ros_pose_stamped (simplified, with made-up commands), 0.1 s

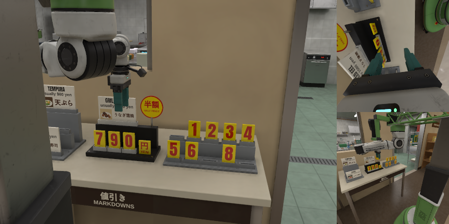R 706 8 253, 1 0 -100, -99 11 -1, 60. Base. Camera -403 -253 575, 95 7 -29, 8 -100 1
pose: {position: {x: 0.7057, y: 0.0077, z: 0.2532}, orientation: {x: -0.669, y: 0.744, z: -0.002, w: 0.003}}
gripper: {position: 0.0603}
base: {forward: 0.0000, left: 0.0000, turn_left: 0.000}

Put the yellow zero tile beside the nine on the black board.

pose: {position: {x: 0.6988, y: 0.0080, z: 0.2309}, orientation: {x: -0.669, y: 0.743, z: 0.000, w: 0.000}}
base: {forward: -0.0001, left: 0.0000, turn_left: 0.000}
